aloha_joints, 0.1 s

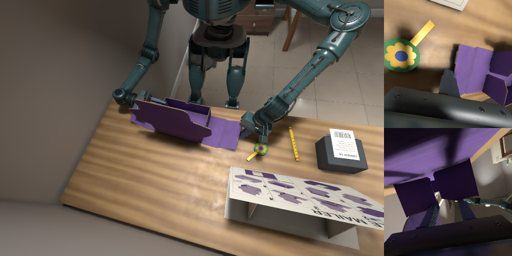R joints 23 18 -2 70 99 -94 98, 489 -153 77, 3 99 -16, -100 4 8, 45. L joints 90 47 -121 85 114 -40 17, 522 224 22, 15 -40 -91, -13 -92 38, 0. Torso joints 416. Base. Camera 871 192 726, -42 -24 -88, -27 95 -13
[1.576, 0.828, -2.109, 1.484, 1.990, -0.701, 0.299, 0.00, 0.404, 0.322, -0.026, 1.225, 1.723, -1.637, 1.714, 0.40, 0.416, 0.000, 0.000, 0.000]

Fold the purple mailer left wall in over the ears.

[1.523, 0.899, -2.033, 1.535, 2.011, -0.593, 0.189, 0.00, 0.405, 0.322, -0.029, 1.215, 1.717, -1.635, 1.710, 0.41, 0.416, 0.000, 0.000, 0.000]
